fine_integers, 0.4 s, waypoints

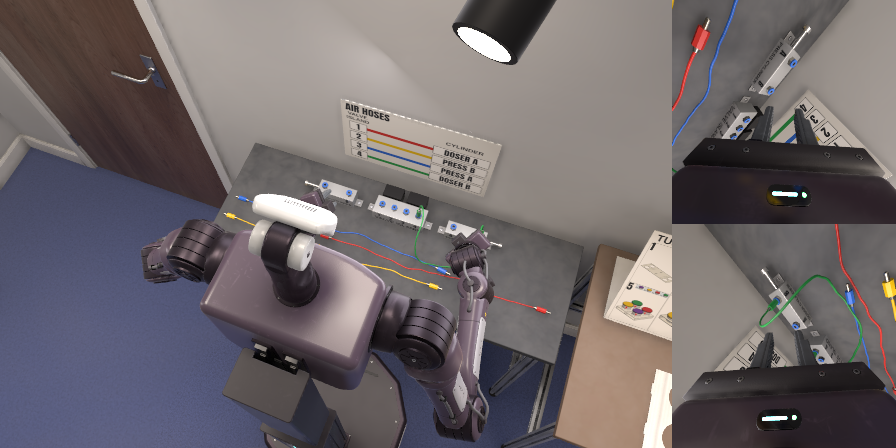R 480 -250 160, 61 5 -79, -69 51 -50, 30. L 473 155 149, 78 0 -63, 52 58 63, 29. Base. Camera -203 -240 1642, 37 21 -90, 38 -92 -6
48014,-25025,15969,-12585,21806,-3681,2953,47333,15524,14859,10629,20453,5025,2949,0,0,0

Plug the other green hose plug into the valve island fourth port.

47197,-21837,15602,-15183,21125,-7085,3253,46704,26835,12988,13386,20234,9168,3349,-1,5,2
